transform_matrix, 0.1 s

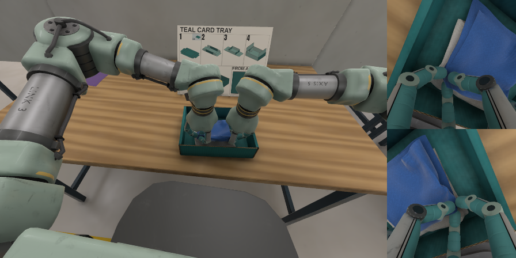R 461 -82 848, 17 2 -98, -80 -59 -15, 5, tips 0 -3 142, 13 8 146, -8 11 143. L 450 37 848, 17 2 -99, 90 -41 15, 6, tips 0 3 143, 14 -8 146, -7 -12 142. Base. Head 9 49. Camera 103 11 1278, 65 10 -75, 15 -99 0
right matrix: 0.581 -0.795 0.173 0.461 -0.809 -0.587 0.019 -0.082 0.087 -0.151 -0.985 0.848; gripper: 0.005; thumb: 0.000 -0.003 0.142; index: 0.013 0.008 0.146; middle: -0.008 0.011 0.143
left matrix: 0.398 0.901 0.169 0.450 0.913 -0.407 0.017 0.037 0.084 0.148 -0.985 0.848; gripper: 0.006; thumb: 0.000 0.003 0.143; index: 0.014 -0.008 0.146; middle: -0.007 -0.012 0.142
base: 0.000 0.000 0.000
head: 0.149 0.849

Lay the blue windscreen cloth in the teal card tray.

right matrix: 0.581 -0.795 0.173 0.461 -0.809 -0.587 0.019 -0.083 0.087 -0.151 -0.985 0.848; gripper: 0.010; thumb: 0.000 -0.023 0.147; index: 0.016 0.010 0.146; middle: -0.018 0.009 0.148
left matrix: 0.398 0.901 0.170 0.450 0.913 -0.407 0.017 0.037 0.084 0.148 -0.985 0.848; gripper: 0.010; thumb: 0.000 0.023 0.147; index: 0.016 -0.009 0.147; middle: -0.018 -0.009 0.147
head: 0.152 0.850
